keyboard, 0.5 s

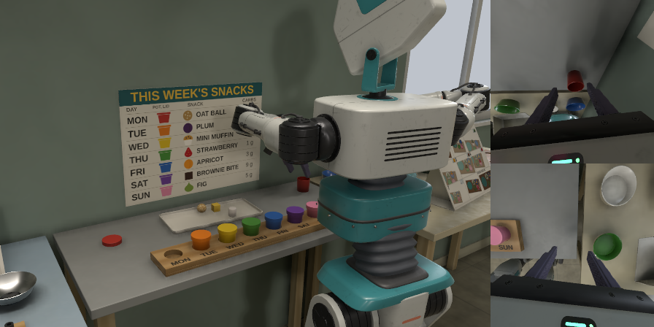R 468 506 1477, 0 100 0, 90 0 43, 75. L 227 537 1635, 40 83 39, -71 1 70, 72. Base. Camera 633, 1 30 95, 100 -2 0

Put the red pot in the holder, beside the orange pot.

L> d26 f9 w38 i2 q9 l2
